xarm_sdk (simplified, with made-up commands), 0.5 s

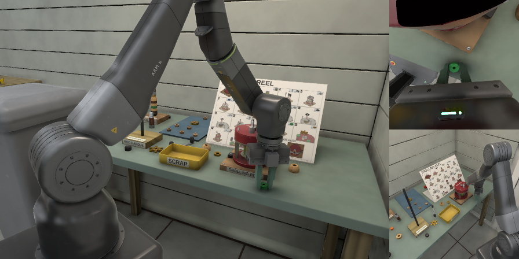R 530 -151 15, 0 0 -100, 73 -69 0, 24. Base. Camera -113 -454 417, 70 63 -33, 67 -74 2
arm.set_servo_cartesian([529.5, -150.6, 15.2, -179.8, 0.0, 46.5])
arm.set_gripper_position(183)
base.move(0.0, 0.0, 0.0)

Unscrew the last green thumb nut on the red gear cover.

arm.set_servo_cartesian([529.7, -150.8, 19.7, -179.8, 0.0, 46.3])
arm.set_gripper_position(299)
